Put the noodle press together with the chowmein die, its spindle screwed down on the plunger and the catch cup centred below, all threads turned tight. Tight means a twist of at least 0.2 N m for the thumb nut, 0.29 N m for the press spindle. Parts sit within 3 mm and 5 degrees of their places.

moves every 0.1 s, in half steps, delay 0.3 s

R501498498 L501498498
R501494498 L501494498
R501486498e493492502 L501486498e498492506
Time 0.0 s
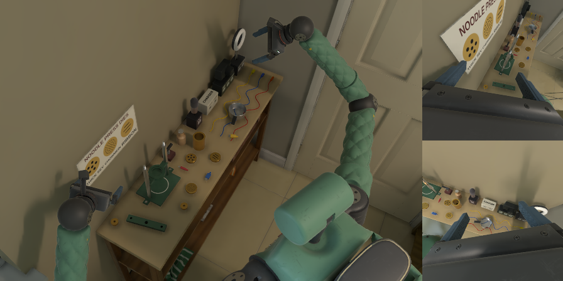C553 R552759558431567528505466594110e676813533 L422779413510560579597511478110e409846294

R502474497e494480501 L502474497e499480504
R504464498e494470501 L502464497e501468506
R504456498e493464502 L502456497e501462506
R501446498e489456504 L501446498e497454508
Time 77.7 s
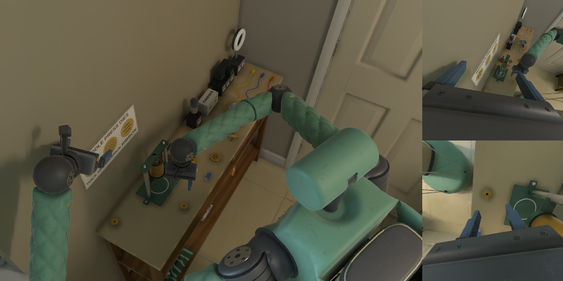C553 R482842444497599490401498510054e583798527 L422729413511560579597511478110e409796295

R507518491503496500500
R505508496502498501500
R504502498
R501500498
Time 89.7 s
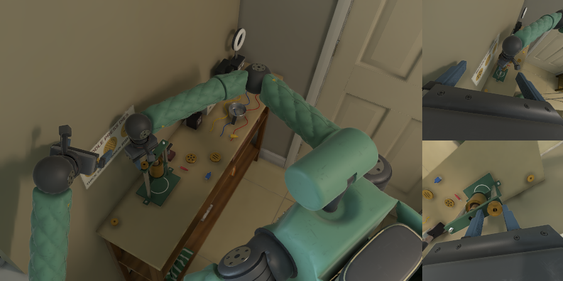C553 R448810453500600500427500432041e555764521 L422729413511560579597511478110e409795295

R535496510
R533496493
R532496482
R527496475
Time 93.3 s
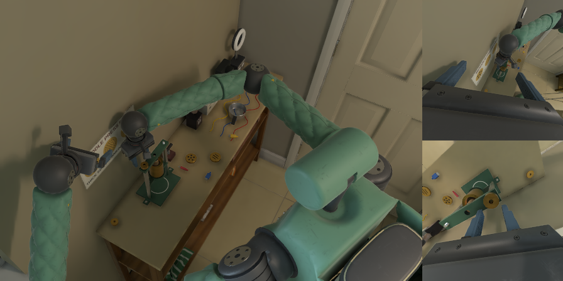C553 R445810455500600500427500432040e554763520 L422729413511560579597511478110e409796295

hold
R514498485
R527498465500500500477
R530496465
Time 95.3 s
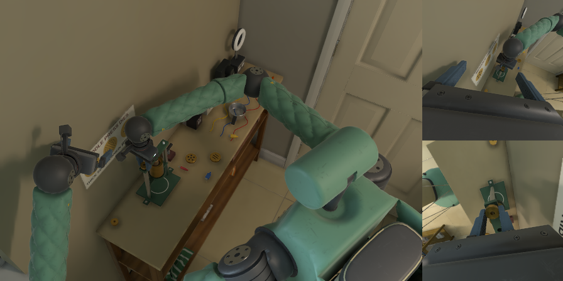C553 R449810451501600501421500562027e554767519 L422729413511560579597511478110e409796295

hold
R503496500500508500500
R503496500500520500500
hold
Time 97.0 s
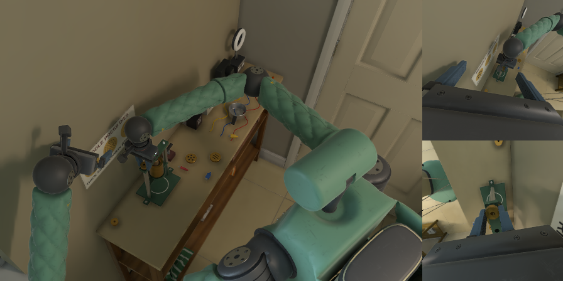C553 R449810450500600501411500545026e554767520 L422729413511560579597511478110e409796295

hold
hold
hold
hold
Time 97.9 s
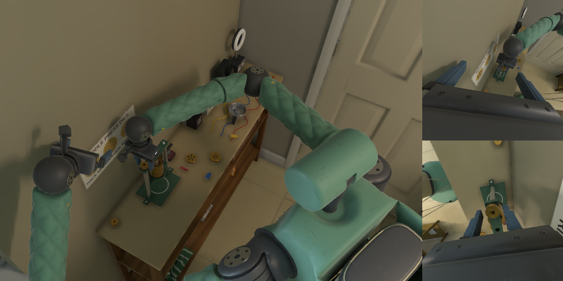C553 R449810451501600501412500547044e554767520 L422729413511560579597511478110e409796295

R503494500499576502500
R503486500500550500500
R502474497
R501460493500504503500
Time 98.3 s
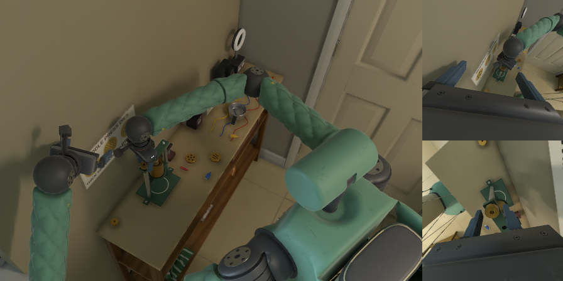C553 R449810451501600501431499572044e554768520 L422729413511560579597511478110e409796295

R499454484501504506500
R493464464501512508500
R484478442500518513500
R479496433501524516500
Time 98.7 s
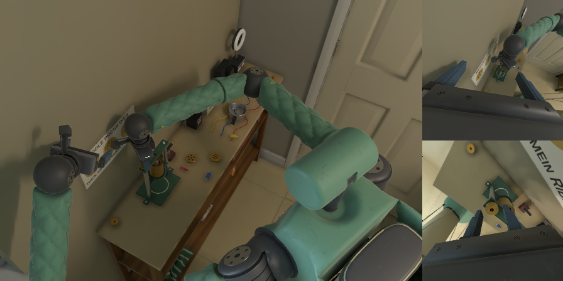C553 R449805450500600501456499590044e553767519 L422729413511560579597511478110e409795295

R476508433499526517500
R474528445498528519500
R474544455500528520500
R474558462501530521500
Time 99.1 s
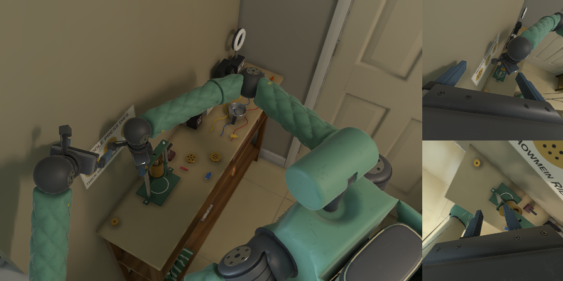C553 R446801440492600502468495594044e548765516 L422729413511560579597511478110e409795295

R473562469501530521510
R471570472500528520500
R471574475500528520500
R472576481500530520500
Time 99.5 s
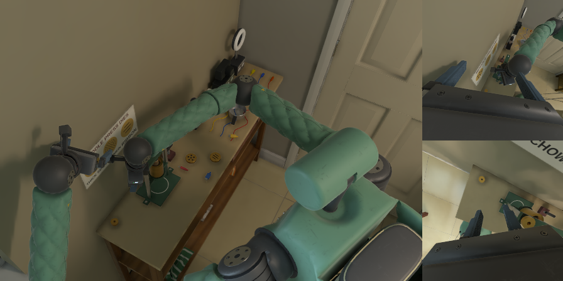C553 R440808430480598504486493599044e543771511 L422729413511560579597511478110e409795295

R472578484498530522500
R473580482501530521500
R473578482501528521500
R473578482500528520500
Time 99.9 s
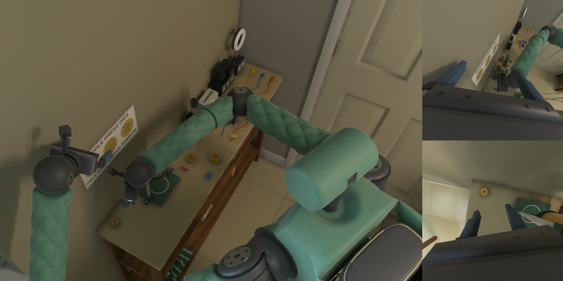C553 R432826424467594511512493599054e541783507 L422729413511560579597511478110e409795295

R477572484501526518500
R481556488501522516500
R486546492500516513500
R492526494501510508500
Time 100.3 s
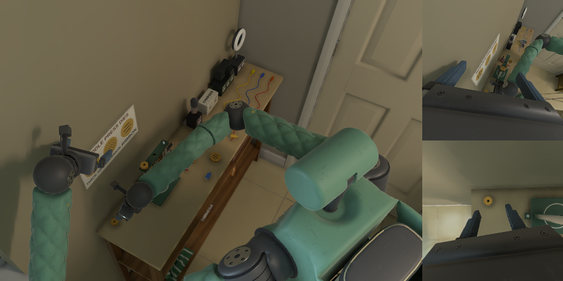C553 R426844421456588520535496594054e538796500 L422729413511560579597511478110e409795295

R496516495501506506500
R500506497500504503500
R501502498
hold
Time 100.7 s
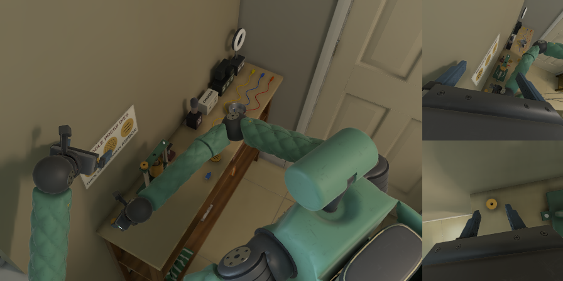C553 R422855419452584526546499589054e537804494 L422729413511560579597511478110e409795295

hold
hold
R496506505
R488518509500502500500
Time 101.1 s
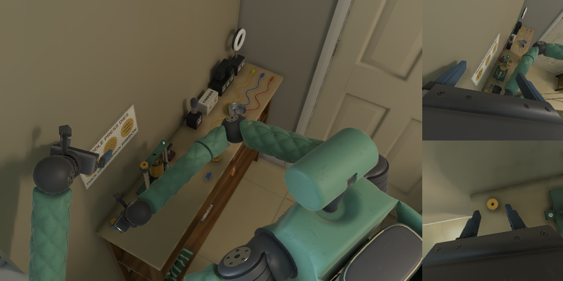C553 R422856418451583527548500588054e537805493 L422729413511560579597511478110e409795295

R480530510
R476534512
R483528509
R489516507499500502500
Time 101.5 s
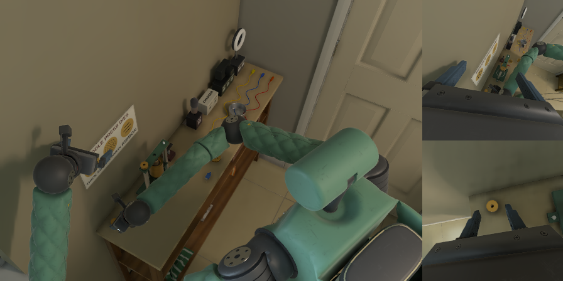C553 R420859419451583527549500587054e537806493 L422729413511560579597511478110e409795295

R496506505
R500502503
hold
hold
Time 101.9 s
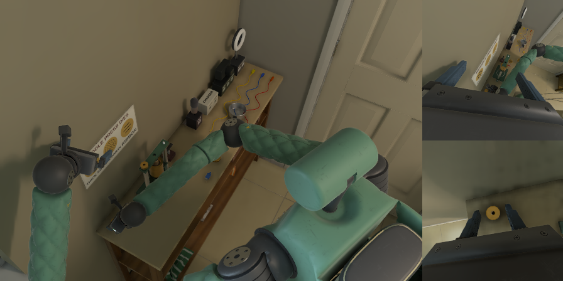C553 R416865422451583527549500587054e536809491 L422729413511560579597511478110e409795295

R501496498500500500462
hold
hold
hold
hold
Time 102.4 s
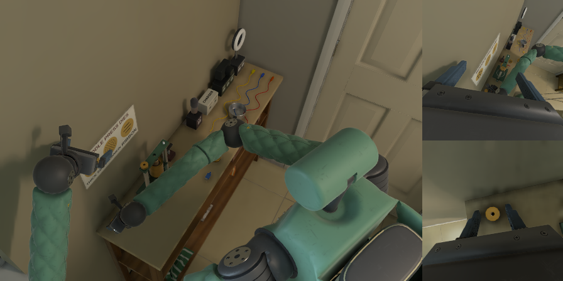C553 R415866422451583527549500587054e536809491 L422729413511560579597511478110e409795295

hold
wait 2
R503484500
R506470499
R513446503500502500500
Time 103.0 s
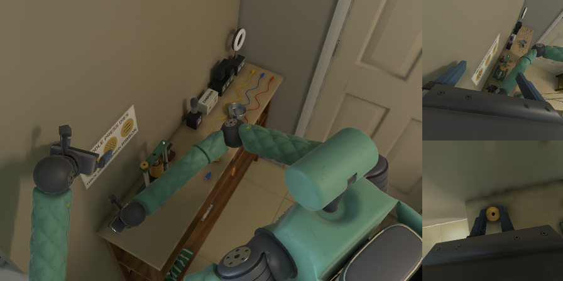C553 R415866422451583527549500587026e536809491 L422729413511560579597511478110e409795295

R524426508500504500500
R542414515500508500500
R557416521500512500500
R563416523500514500500
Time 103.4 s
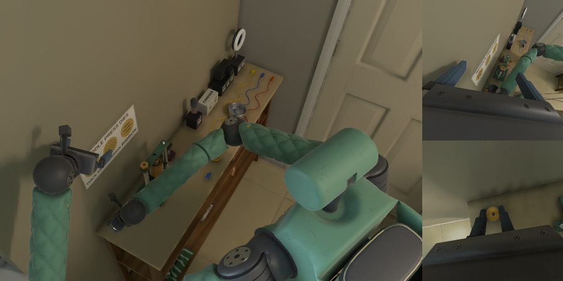C553 R416862421451583527549500587026e536807492 L422729413511560579597511478110e409795295

R566414523500514500500
R566416523501514498500e517466531
R566414526501514498500e516456532
R567414524500514500500e512422540
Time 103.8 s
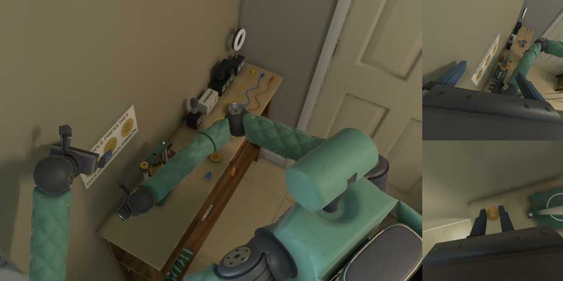C553 R425844425453583530555501584026e540801499 L422729413511560579597511478110e409795295

R566418523500514500500e509398540
R565414530500516500500e515394539
R566418536500516500500e525398540
R563422546498516499500e533402539
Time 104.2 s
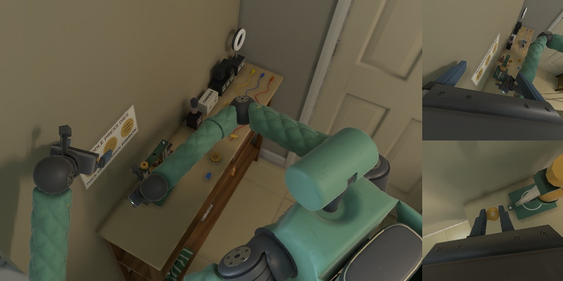C553 R440825431456583535563501577026e545790508 L422729413511560579597511478110e409795295

R559428558500518497500e544400541
R552438573501518498500e554408542
R542452586500518500500e560444536
R528470598500516500500e566474539
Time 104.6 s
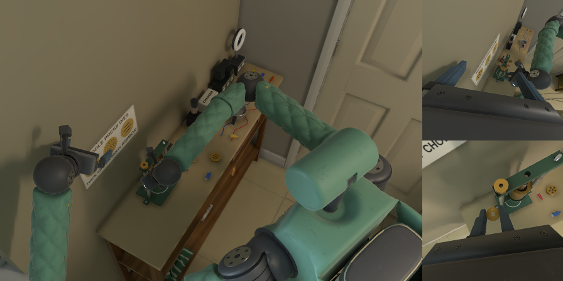C553 R454808438460583540572501570026e551767517 L422729413511560579597511478110e409795295

R518488605498516499500
R510494601500514500500
R509502590500512500500
R507508573502510501500
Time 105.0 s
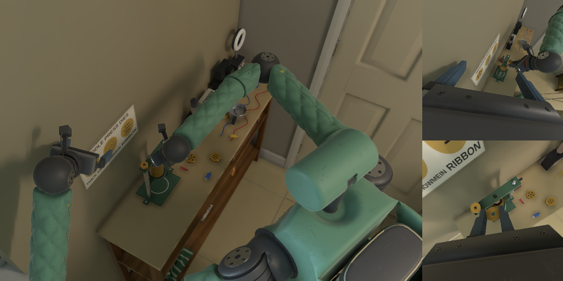C553 R462798456466583544580500560026e564754526 L422729413511560579597511478110e409796295

R507514553502508501500
R506518525
R503514510
R502508501
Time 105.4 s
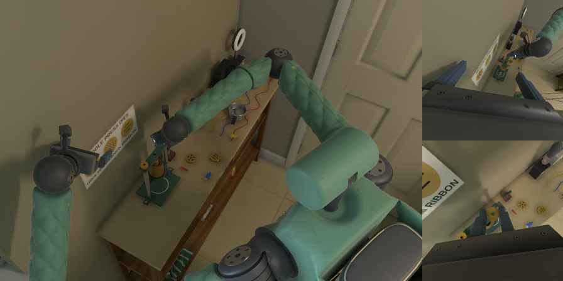C553 R463799476471583547585501552026e576754532 L422729413511560579597511478110e409796294

R503502500
hold
hold
hold
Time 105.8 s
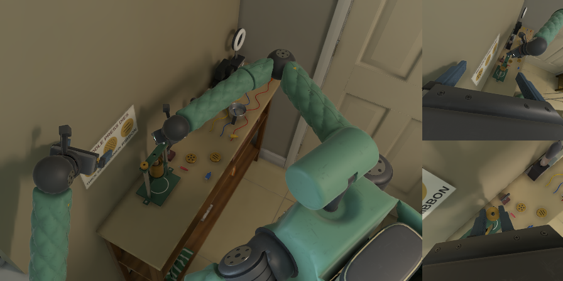C553 R464802480471583548586500551026e578756532 L422729413511560579597511478110e409796294

R502504497
R502510497
R502514497
R504512498
R504510498
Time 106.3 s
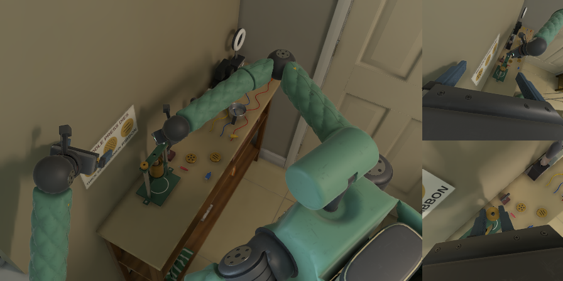C553 R464803480471583548586501551026e578757532 L422729413511560579597511478110e409795295

R504506501
R503502500
hold
hold
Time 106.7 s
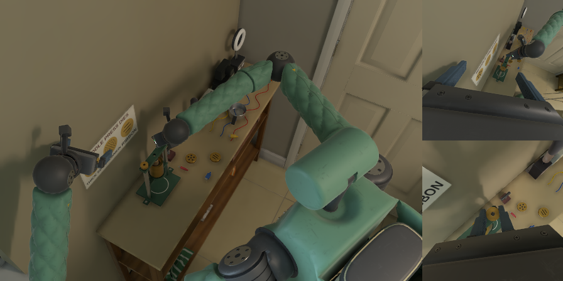C553 R464807479471583548586501551026e578759532 L422729413511560579597511478110e409796294

R503498500500518500500e479504491
R506498499500534500500e462498483 Le501506506
R504498498500540500500e456472481 Le497508510
R504498498500540500500e455444480
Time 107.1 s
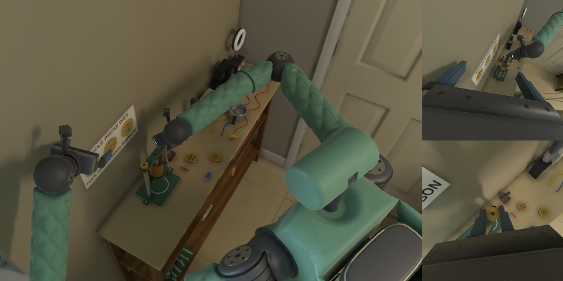C553 R464807479471583548586500551026e578759532 L422729413511560579597511478110e409796294

R506498499500540500500e457426477 Le499502507
R506498499500540500500e454426472
R506498499500540500500e458430470
R506498499500540500500e457426467
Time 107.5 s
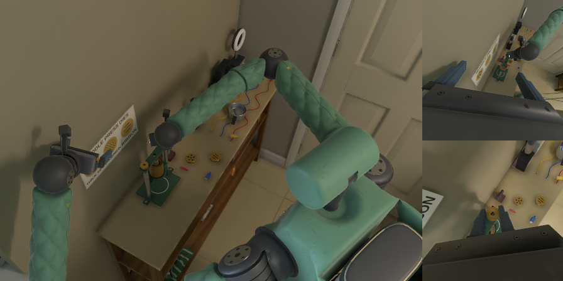C553 R464807479487583554597500523026e570752529 L422729413511560579597511479110e410795294

R506498499500538500500e458428463
R506498499500540500500e459432461
R504498498500540500500e461452465
R504498498500536500500e464462467
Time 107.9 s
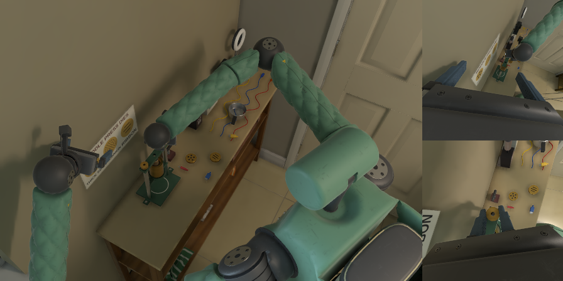C553 R465807480502583556600500497026e563736524 L422729413511560579597511478110e409796295

R504498498500524500500e474472475
hold
hold
hold
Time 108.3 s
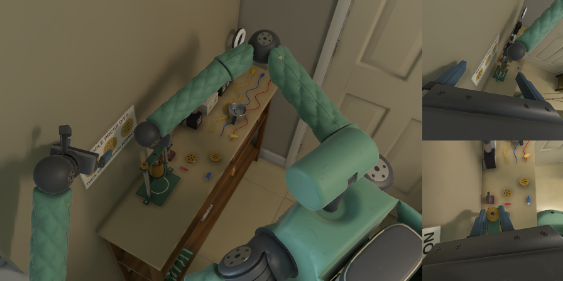C553 R465807479517583553595500469026e557722517 L422729413511560579597511478110e409795295

R503498500500500500513
hold
hold
hold
R504498498496500502500
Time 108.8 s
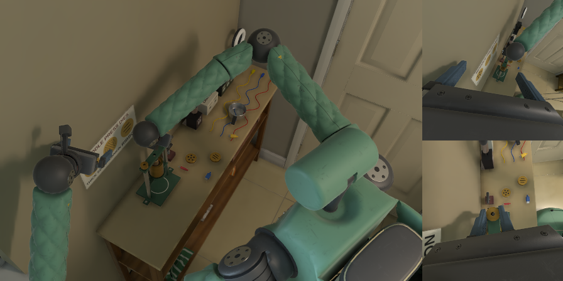C553 R465807479520583552594500465035e556720516 L422729413511560579597511478110e409796295

R504500498485500506500
R502502497471500511500
R503504500465500513500
R501504498463500515500
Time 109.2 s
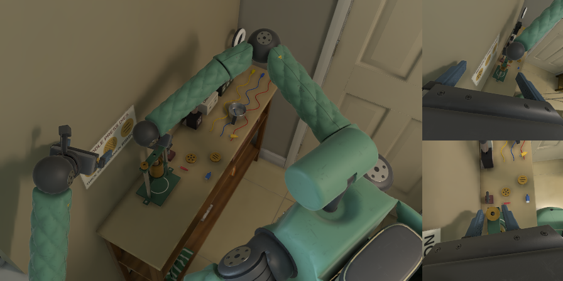C553 R465808479519584550594500465039e556721516 L422729413511560579597511478110e409795295

R502504497462500513500
R502502494462500513500
R501502496463500515500
R501500496466494514500
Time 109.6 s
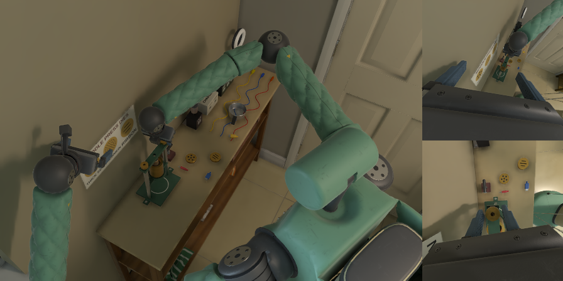C553 R465809479510596527594500465039e566728524 L422729413511560579597511478110e409795295

R502498497477466507500
R501498498492434501500
R501498498498418499500
R504496498500422500500e490512497
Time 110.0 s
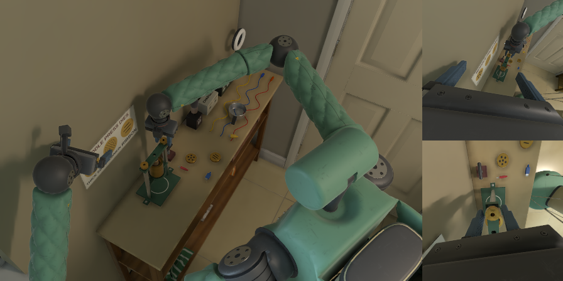C553 R465810478500600501595500469039e577739531 L422729413511560579597511478110e409796295

R510496500499450502500
R515498507
R509498517
R503496525
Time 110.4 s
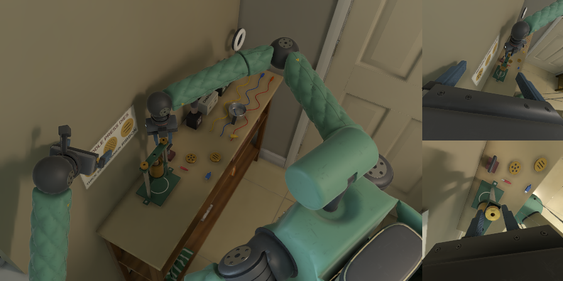C553 R465810478501600500597500523039e578742532 L422729413511560579597511478110e409796295

R508496529
R520496530
R533496523
R540496511
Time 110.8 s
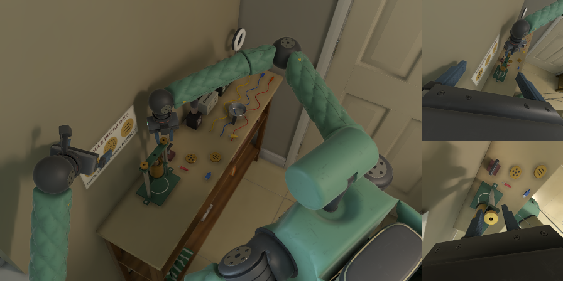C553 R465810480500600499596500526040e581743533 L422729413511560579597511478110e409796295

R540496498
R533496487
R522498479
R515498471
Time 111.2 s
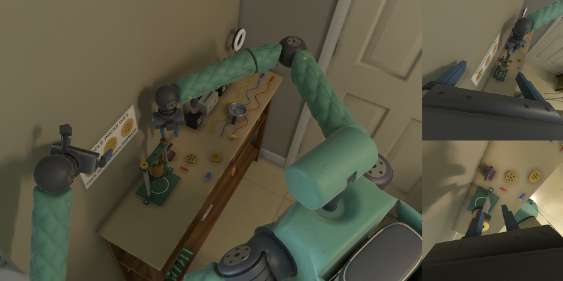C553 R471810486500600499597501526039e587743535 L422729413511560579597511478110e409795295

R510498467e482496494
R507498468e482494494
R499498466e473504492
R489498471
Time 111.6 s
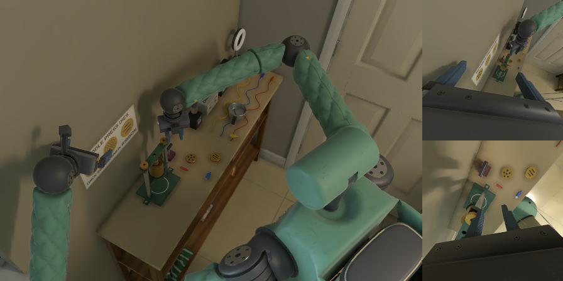C553 R475810481500600500597500526039e589743536 L422729413511560579597511478110e409796294

R479496478
R471496488
R471498498502500501500
R472498506
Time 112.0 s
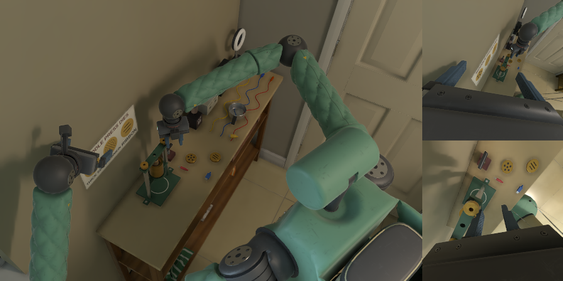C553 R474810475500600499597500526039e586741535 L422729413511560579597511478110e409796295

R484498511
hold
R504496501500500500500
hold
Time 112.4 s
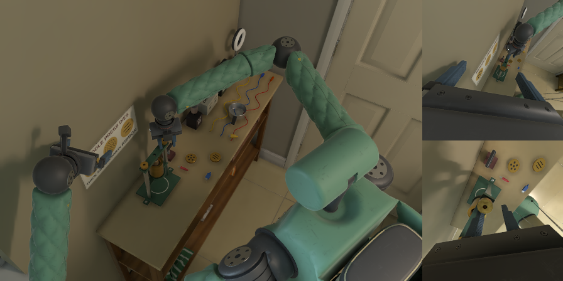C553 R468810474500600500596500526039e580742532 L422729413511560579597511478110e409796295

R503496502
R499496512
R496496525
R494496534
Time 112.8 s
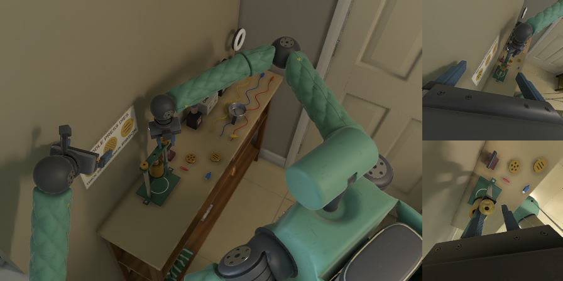C553 R467810475500600500596500527040e580742532 L422729413511560579597511478110e409796295

R496496535
R507496533
R515496529
R528496522
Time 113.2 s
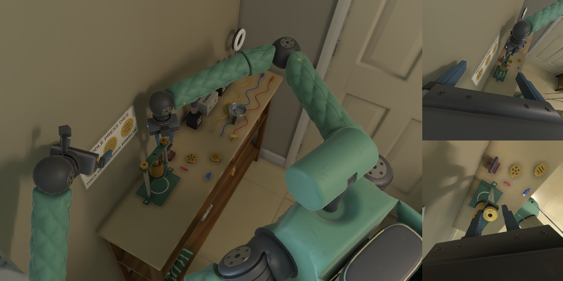C553 R466810479500600499596500527040e580742533 L422729413511560579597511478110e409796295

R537496511
R537496501
R535496491
R526496480
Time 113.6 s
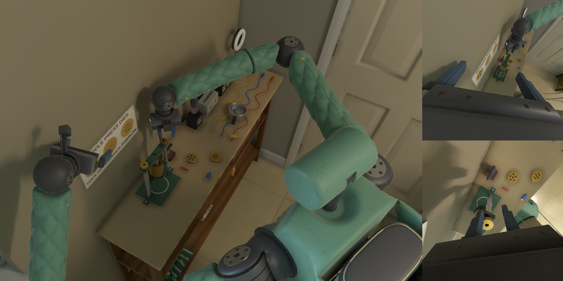C553 R468810485500600500597500526040e584742534 L422729413511560579597511478110e409796295

R518496471
R511496466
R509496466
R501496466
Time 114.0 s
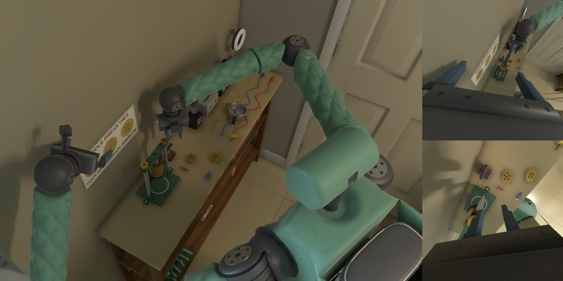C553 R475810483500600500597500526039e589742536 L422729413511560579597511478110e409796294

R492496468
R481496475
R471496485e464500487
R470498497
